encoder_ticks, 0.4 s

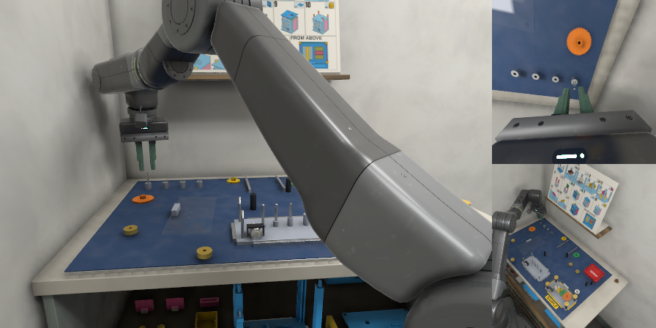R joints -59 59 35 -4 77 25, 510 588 874, 14 10 -98, -57 82 0, 17. Torso joints 319. Base. Camera -165 143 1074, 94 25 -25, 26 -97 0
1379,2716,2448,2001,2923,2327,17,319,0,0,2048

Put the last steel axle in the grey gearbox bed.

1378,2722,2437,2001,2924,2327,17,319,0,0,2048
